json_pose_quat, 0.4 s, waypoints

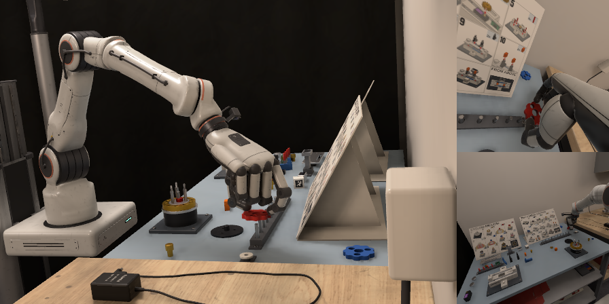R 700 -308 74, 3 0 -100, 88 -47 3, 28, tips 23 33 155, 23 100 157, 9 64 89, -14 61 80, -31 60 72. Base. Camera 941 -1378 424, -26 95 -19, 96 25 -9
{"arm": {"position": [0.700, -0.308, 0.074], "rotation": [0.010, 0.858, 0.513, 0.011], "gripper": 0.028, "thumb": [0.023, 0.033, 0.155], "index": [0.023, 0.100, 0.157], "middle": [0.009, 0.064, 0.089], "ring": [-0.014, 0.061, 0.080], "little": [-0.031, 0.060, 0.072]}, "base": [0.000, 0.000, 0.000]}

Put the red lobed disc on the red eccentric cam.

{"arm": {"position": [0.615, -0.251, 0.103], "rotation": [0.005, 0.890, 0.455, 0.005], "gripper": 0.013, "thumb": [0.024, 0.042, 0.152], "index": [0.025, 0.092, 0.154], "ring": [-0.015, 0.062, 0.079], "little": [-0.030, 0.059, 0.073]}}
